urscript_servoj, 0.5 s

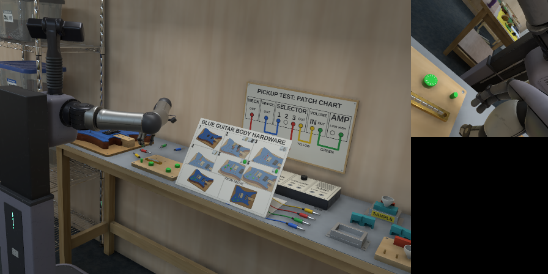R joints 92 69 91 104 -58 -115 -123, 354 -255 91, 0 1 -100, -97 25 0, 28, tips 13 19 105, 20 59 105, 5 59 105, -8 34 56. Torso joints 774. Base. Camera -936 -1417 655, 80 52 -28, 56 -82 8
servoj([1.6088, 1.2124, 1.5920, 1.8230, -1.0114, -2.0113, -2.1458])
rq_move(168)
set_thumb([0.013, 0.019, 0.105])
set_index([0.020, 0.059, 0.105])
set_middle([0.005, 0.059, 0.105])
set_ring([-0.008, 0.034, 0.056])
set_torso([0.774])
set_base([0.000, 0.000, 0.0000])

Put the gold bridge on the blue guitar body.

servoj([2.0226, 1.2267, 1.0291, 1.8257, -1.1276, -1.9855, -2.5870])
rq_move(167)
set_index([0.020, 0.060, 0.105])
set_ring([-0.009, 0.034, 0.056])
set_torso([0.776])
set_base([0.000, 0.000, -0.0003])
